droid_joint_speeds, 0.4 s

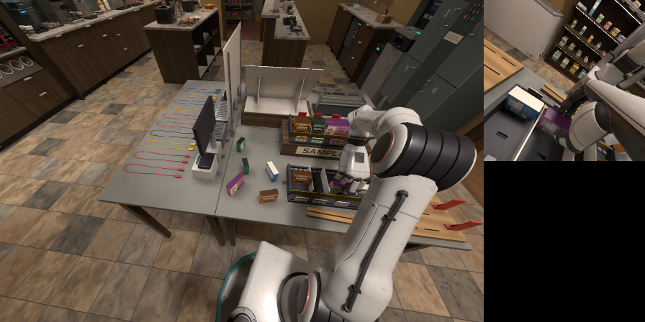R joints 2 36 83 -51 119 125, 555 -81 77, 0 -2 -100, -96 -27 1, 35, tips 20 39 177, 34 95 179, 9 95 178, -14 59 85, -31 57 77. Torso joints 447. Base. Camera 12 188 712, 58 26 -77, 41 -91 0

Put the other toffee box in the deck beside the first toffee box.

[0.00, -0.03, -0.02, -0.05, 0.08, -0.06, 0.75, 0.000, 0.000, 0.000, 0.000, -0.002, -0.003, 0.000, 0.000, 0.000, 0.000, -0.008, 0.010, 0.001, -0.002, 0.012, 0.000, 0.000, 0.000, 0.000]
